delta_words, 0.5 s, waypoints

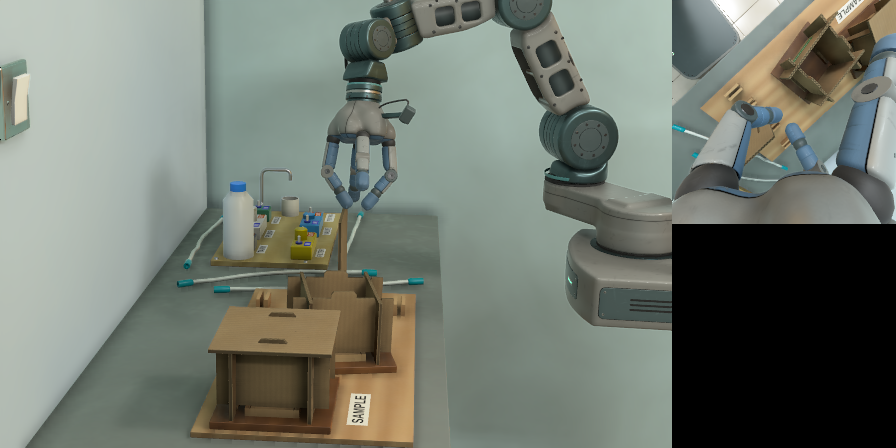R 41 433 1775, -5 95 -31, -100 -6 -1, 13, tips 0 -16 157, 124 0 138, 0 16 157, -124 0 138. Base. Camera 651, 0 26 97, 100 -1 0

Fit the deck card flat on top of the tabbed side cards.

R left 20 down 15 away 126 tipnear 1 cw 5 tipright 3 close 1t500500500i500500500m500499500r500500500 B500500500
